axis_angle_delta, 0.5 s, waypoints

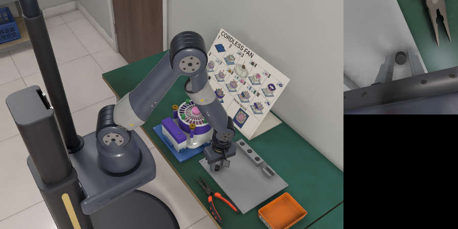R 375 -182 16, 0 0 -100, -98 19 0, 32. Base. Camera -215 -755 1128, 38 58 -72, 84 -55 1

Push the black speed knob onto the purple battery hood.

position: 0.1 0.0 0.8; gripper: 0.0
base: 0.0 0.0 0.0
